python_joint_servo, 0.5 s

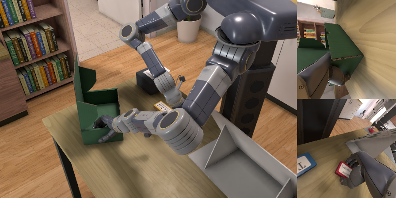R joints 8 55 -114 99 78 -47 -47, 144 84 14, 0 0 -100, -74 67 0, 42, tips 15 18 124, 21 75 125, 4 75 125, -13 75 122, -28 72 109. L joints 40 72 -129 91 -6 -16 25, 510 81 23, 67 7 -74, -2 100 7, 4, tips 13 -34 124, 20 -53 123, 4 -53 124, -12 -54 121, -28 -52 108. Torso joints 587. Base. Camera 447 888 903, -12 -75 -65, -98 17 -1
right.servo_j([0.135, 0.960, -1.994, 1.727, 1.356, -0.827, -0.827])
right.gripper.move(0.042)
right.move_thumb(0.015, 0.018, 0.124)
right.move_index(0.021, 0.075, 0.125)
right.move_middle(0.004, 0.075, 0.125)
right.move_ring(-0.013, 0.075, 0.122)
right.move_little(-0.028, 0.072, 0.109)
left.servo_j([0.704, 1.256, -2.249, 1.580, -0.105, -0.272, 0.439])
left.gripper.move(0.004)
left.move_thumb(0.013, -0.034, 0.124)
left.move_index(0.020, -0.053, 0.123)
left.move_middle(0.004, -0.053, 0.124)
left.move_ring(-0.012, -0.054, 0.121)
left.move_little(-0.028, -0.052, 0.108)
torso.move(0.587)
base.move(0.000, 0.000, 0.000)

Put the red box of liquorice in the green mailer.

right.servo_j([0.139, 0.998, -1.954, 1.784, 1.371, -0.870, -0.784])
right.gripper.move(0.026)
right.move_thumb(0.016, 0.034, 0.122)
right.move_index(0.021, 0.066, 0.124)
right.move_middle(0.004, 0.070, 0.124)
right.move_ring(-0.013, 0.072, 0.122)
right.move_little(-0.028, 0.071, 0.109)
left.servo_j([0.718, 1.212, -2.238, 1.544, -0.147, -0.252, 0.425])
left.gripper.move(0.000)
left.move_thumb(0.018, -0.060, 0.113)
left.move_index(0.020, -0.045, 0.120)
left.move_middle(0.004, -0.047, 0.122)
left.move_little(-0.027, -0.052, 0.109)
torso.move(0.586)
